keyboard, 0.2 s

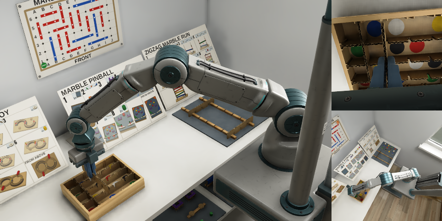R -308 890 931, 0 100 -1, 74 1 67, 3. Base. Camera 1741, -3 57 82, 100 6 0

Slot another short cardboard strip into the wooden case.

> f6 w1 e1 x3
